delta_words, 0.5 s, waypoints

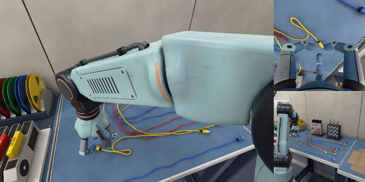R -132 422 253, -1 100 0, -99 -1 -15, 27, tips 0 -21 133, 18 11 133, -18 11 132. Base. Head -18 38. Camera 488, 0 62 79, 100 0 0

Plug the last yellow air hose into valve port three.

R down 47 away 2 tipaway 1 cw 5 tipleft 2 close 1t500499500i500500500m500500500 B500500500
